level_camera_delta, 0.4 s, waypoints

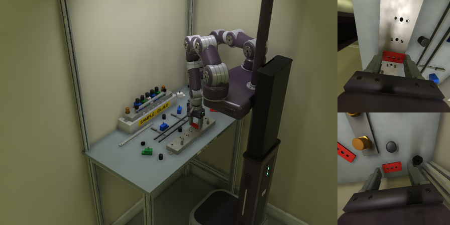R 202 1345 2326, 0 100 -1, -78 0 62, 72. L 155 1323 1832, 3 100 5, -78 -1 63, 57. Base. Camera 1382, 0 56 83, 100 0 0

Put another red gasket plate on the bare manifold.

L499508500500500500490 B500500500
